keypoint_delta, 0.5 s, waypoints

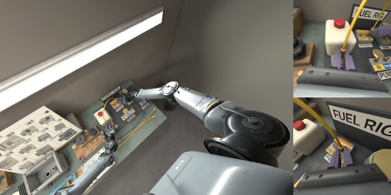R -267 856 352, -80 60 4, 6 2 100, 13. L -328 859 135, -40 47 79, 89 0 45, 13. Base. Camera 920, 0 91 41, 100 0 0

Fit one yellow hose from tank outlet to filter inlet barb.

R500508500501500513499499488 L499507501489501493512501505 B500500500
